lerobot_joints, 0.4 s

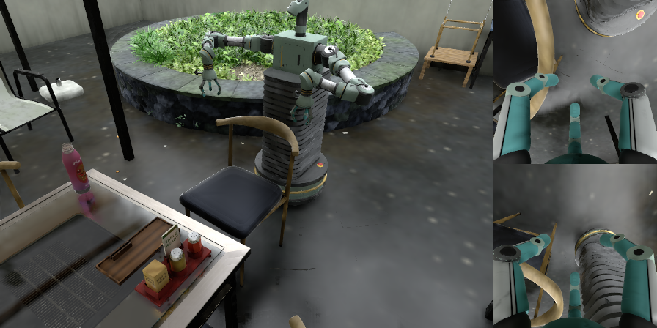R joints 95 69 -95 112 127 -108 -89, 421 -377 844, -3 1 -100, -97 23 3, 86, tips 0 -50 147, 44 25 147, -44 25 147. L joints 65 57 -64 135 127 -126 128, 359 244 819, 2 -3 -100, -99 -16 -2, 58, tips 0 36 147, 32 -19 147, -32 -19 147. Torso joints 255. Base. Camera 1822 1009 1660, -64 -51 -57, -62 79 -1
{"right_j1.pos": 94.5, "right_j2.pos": 68.6, "right_j3.pos": -95.5, "right_j4.pos": 111.6, "right_j5.pos": 127.2, "right_j6.pos": -108.2, "right_j7.pos": -89.2, "right_grip.pos": 60, "right_thumb_x.pos": 0.0, "right_thumb_y.pos": -50.4, "right_thumb_z.pos": 146.6, "right_index_x.pos": 44.3, "right_index_y.pos": 25.5, "right_index_z.pos": 146.8, "right_middle_x.pos": -44.1, "right_middle_y.pos": 25.5, "right_middle_z.pos": 146.8, "left_j1.pos": 65.1, "left_j2.pos": 56.5, "left_j3.pos": -64.0, "left_j4.pos": 134.9, "left_j5.pos": 127.0, "left_j6.pos": -125.5, "left_j7.pos": 127.7, "left_grip.pos": 41, "left_thumb_x.pos": 0.0, "left_thumb_y.pos": 35.9, "left_thumb_z.pos": 146.5, "left_index_x.pos": 32.4, "left_index_y.pos": -18.8, "left_index_z.pos": 146.6, "left_middle_x.pos": -32.4, "left_middle_y.pos": -18.8, "left_middle_z.pos": 146.6, "t1.pos": 255.2, "forward.pos": 0.0, "left.pos": 0.0, "turn_left.pos": 0.0}

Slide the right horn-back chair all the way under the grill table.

{"right_j1.pos": 92.4, "right_j2.pos": 62.1, "right_j3.pos": -94.9, "right_j4.pos": 117.4, "right_j5.pos": 124.1, "right_j6.pos": -105.5, "right_j7.pos": -88.3, "right_grip.pos": 60, "right_thumb_x.pos": 0.0, "right_thumb_y.pos": -50.7, "right_thumb_z.pos": 146.6, "right_index_x.pos": 44.6, "right_index_y.pos": 25.8, "right_index_z.pos": 146.8, "right_middle_x.pos": -44.5, "right_middle_y.pos": 25.8, "right_middle_z.pos": 146.8, "left_j1.pos": 30.6, "left_j2.pos": 61.6, "left_j3.pos": -46.7, "left_j4.pos": 131.6, "left_j5.pos": 94.5, "left_j6.pos": -105.3, "left_j7.pos": 95.8, "left_grip.pos": 31, "left_thumb_x.pos": 0.0, "left_thumb_y.pos": 27.8, "left_thumb_z.pos": 146.4, "left_index_x.pos": 26.1, "left_index_y.pos": -15.0, "left_index_z.pos": 146.5, "left_middle_x.pos": -26.0, "left_middle_y.pos": -15.2, "left_middle_z.pos": 146.5, "t1.pos": 256.1, "forward.pos": 0.0, "left.pos": 0.1, "turn_left.pos": 0.0}
